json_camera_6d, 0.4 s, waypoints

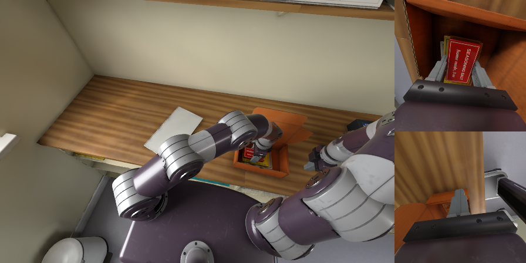R 481 155 672, 0 52 85, -25 83 -51, 0. L 296 119 809, 0 53 85, 25 -82 51, 57. Base. Head 12 58. Camera 795, 0 -53 -85
{"right": {"position": [0.481, 0.155, 0.672], "rotation": [0.969, 0.209, -0.134, -0.248, 0.825, -0.507], "gripper": 0.000}, "left": {"position": [0.296, 0.119, 0.809], "rotation": [-0.969, -0.210, 0.132, 0.248, -0.824, 0.509], "gripper": 0.057}, "base": [0.000, 0.000, 0.000], "head": [0.207, 1.006]}

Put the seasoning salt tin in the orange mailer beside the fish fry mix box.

{"right": {"position": [0.481, 0.155, 0.672], "rotation": [0.969, 0.209, -0.134, -0.248, 0.825, -0.507], "gripper": 0.000}, "left": {"position": [0.295, 0.120, 0.811], "rotation": [-0.971, -0.203, 0.127, 0.239, -0.826, 0.511], "gripper": 0.071}, "base": [0.000, 0.000, 0.000], "head": [0.207, 1.006]}
